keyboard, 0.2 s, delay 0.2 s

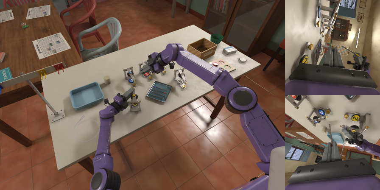R -20 568 646, -71 68 19, 18 43 -88, 5. L -97 702 614, 59 -1 81, -1 -100 -1, 6. Camera 786, -3 77 64, 100 4 0

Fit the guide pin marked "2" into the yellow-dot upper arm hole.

R> a12 f6 s6 k6 e5 j2 x5 L> x6
